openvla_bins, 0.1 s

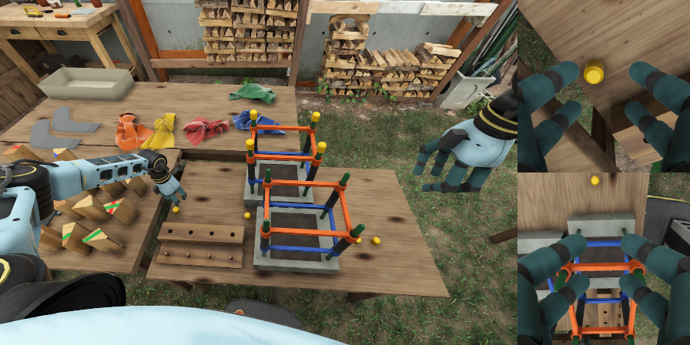R 360 12 408, -1 61 79, -7 79 -61, 25, tips 19 -20 131, 19 21 131, -19 21 130, -19 -20 131. L -334 100 795, 0 61 79, 83 43 -34, 37, tips 19 27 131, 19 -26 131, -19 -27 131, -19 26 131. Base. Camera 798, 0 -60 -80

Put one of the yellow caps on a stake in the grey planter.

128 128 128 128 128 128 56 128 128 128 128 128 128 128 128 128 128 128 128 126 131 133 128 128 128 84 128 128 128 128 128 128 128 128 128 128 128 128 128 128 128
